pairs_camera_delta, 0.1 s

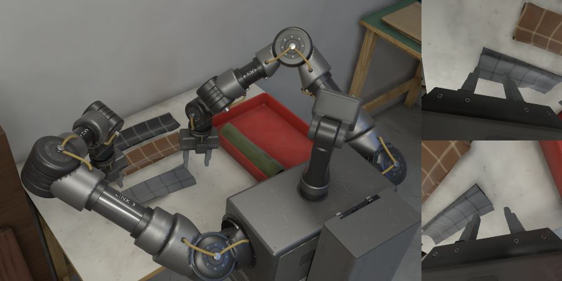R -44 66 1575, -10 74 67, 98 -6 21, 53. L -286 137 1483, 2 70 72, 76 -47 44, 50. Base. Camera 1212, 3 -72 -69

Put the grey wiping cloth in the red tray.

R: position x=-14 y=+0 z=+9 rotation rx=+0.0 ry=-7.9 rz=-5.5 | L: position x=-2 y=+12 z=+1 rotation rx=+0.6 ry=+2.4 rz=+1.1
